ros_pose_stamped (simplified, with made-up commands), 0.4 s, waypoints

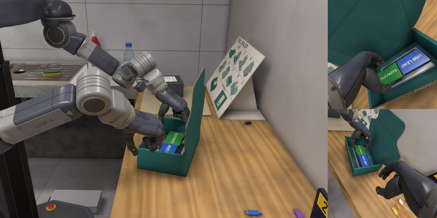R 559 -219 937, -8 19 -98, 72 69 8, 28, tips 15 25 124, 23 69 125, 7 68 125, -10 40 66, -21 39 59. L 581 39 868, 0 0 -100, -100 1 0, 65, tips 15 -6 124, 24 -86 125, 6 -87 125, -10 -41 63, -22 -39 56. Base. Camera 769 -844 1335, -23 89 -40, 97 25 1
right_pose: {position: {x: 0.5588, y: -0.2193, z: 0.9374}, orientation: {x: -0.387, y: -0.916, z: -0.074, w: 0.073}}
right_gripper: {position: 0.0282}
right_thumb: {thumb_x: 0.0152, thumb_y: 0.0253, thumb_z: 0.1238}
right_index: {index_x: 0.0233, index_y: 0.0685, index_z: 0.1251}
right_middle: {middle_x: 0.0067, middle_y: 0.0684, middle_z: 0.1252}
right_ring: {ring_x: -0.0101, ring_y: 0.0403, ring_z: 0.0659}
right_little: {little_x: -0.0212, little_y: 0.0392, little_z: 0.0592}
left_pose: {position: {x: 0.5811, y: 0.0387, z: 0.8678}, orientation: {x: -0.702, y: 0.712, z: 0.000, w: 0.002}}
left_gripper: {position: 0.0651}
left_thumb: {thumb_x: 0.0146, thumb_y: -0.0063, thumb_z: 0.1241}
left_index: {index_x: 0.0240, index_y: -0.0863, index_z: 0.1254}
left_middle: {middle_x: 0.0065, middle_y: -0.0866, middle_z: 0.1254}
left_ring: {ring_x: -0.0099, ring_y: -0.0405, ring_z: 0.0631}
left_little: {little_x: -0.0217, little_y: -0.0395, little_z: 0.0561}
base: {forward: 0.0000, left: 0.0000, turn_left: 0.000}

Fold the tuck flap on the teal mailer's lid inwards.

right_pose: {position: {x: 0.5654, y: -0.2226, z: 0.9406}, orientation: {x: -0.433, y: -0.890, z: -0.100, w: 0.099}}
right_gripper: {position: 0.0284}
right_thumb: {thumb_x: 0.0154, thumb_y: 0.0252, thumb_z: 0.1238}
right_index: {index_x: 0.0234, index_y: 0.0685, index_z: 0.1251}
right_middle: {middle_x: 0.0068, middle_y: 0.0683, middle_z: 0.1252}
right_ring: {ring_x: -0.0102, ring_y: 0.0403, ring_z: 0.0661}
right_little: {little_x: -0.0209, little_y: 0.0392, little_z: 0.0592}
left_pose: {position: {x: 0.5793, y: 0.0378, z: 0.9101}, orientation: {x: -0.699, y: 0.714, z: -0.018, w: 0.021}}
left_gripper: {position: 0.0405}
left_thumb: {thumb_x: 0.0146, thumb_y: -0.0200, thumb_z: 0.1241}
left_index: {index_x: 0.0240, index_y: -0.0736, index_z: 0.1254}
left_middle: {middle_x: 0.0065, middle_y: -0.0739, middle_z: 0.1255}
left_ring: {ring_x: -0.0099, ring_y: -0.0406, ring_z: 0.0655}
left_little: {little_x: -0.0209, little_y: -0.0395, little_z: 0.0600}
base: {forward: 0.0000, left: -0.0002, turn_left: 0.000}
